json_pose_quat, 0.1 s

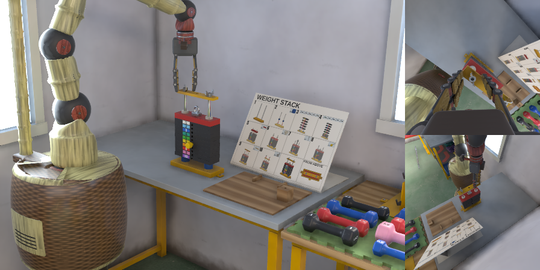R 473 -132 1041, 0 0 -100, 62 -78 0, 50. Base. Camera -1257 -1561 1562, 75 58 -30, 62 -79 1
{"arm": {"position": [0.473, -0.132, 1.041], "rotation": [0.002, 0.944, 0.330, 0.001], "gripper": 0.050}, "base": [0.000, 0.000, 0.000]}

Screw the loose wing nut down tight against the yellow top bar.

{"arm": {"position": [0.473, -0.133, 1.039], "gripper": 0.010}}
